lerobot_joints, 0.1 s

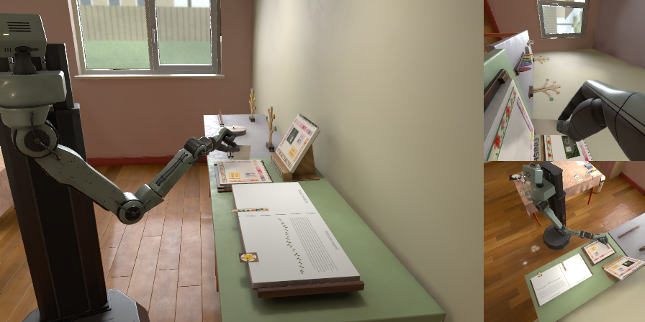R joints -101 33 96 27 -46 -64, -142 758 72, -3 88 -48, -79 27 55, 0, tips 19 47 148, 22 61 150, 8 54 76, -13 52 67. Torso joints 371. Base. Camera 1277 164 559, -86 38 -34, 40 92 1
{"j1.pos": -101.3, "j2.pos": 33.1, "j3.pos": 96.5, "j4.pos": 26.6, "j5.pos": -46.1, "j6.pos": -63.5, "grip.pos": 0, "thumb_x.pos": 19.3, "thumb_y.pos": 46.5, "thumb_z.pos": 148.2, "index_x.pos": 22.5, "index_y.pos": 61.4, "index_z.pos": 149.9, "middle_x.pos": 8.2, "middle_y.pos": 54.1, "middle_z.pos": 75.9, "ring_x.pos": -13.4, "ring_y.pos": 52.0, "ring_z.pos": 67.5, "t1.pos": 371.2, "forward.pos": 0.0, "left.pos": 0.0, "turn_left.pos": 0.0}

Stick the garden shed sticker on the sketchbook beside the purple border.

{"j1.pos": -101.4, "j2.pos": 32.3, "j3.pos": 95.5, "j4.pos": 27.4, "j5.pos": -44.4, "j6.pos": -64.7, "grip.pos": 0, "thumb_x.pos": 21.0, "thumb_y.pos": 55.8, "thumb_z.pos": 145.1, "index_x.pos": 24.3, "index_y.pos": 52.5, "index_z.pos": 146.4, "middle_x.pos": 8.3, "middle_y.pos": 53.7, "middle_z.pos": 76.1, "ring_x.pos": -13.4, "ring_y.pos": 52.1, "ring_z.pos": 67.5, "t1.pos": 371.2, "forward.pos": 0.0, "left.pos": 0.0, "turn_left.pos": 0.0}
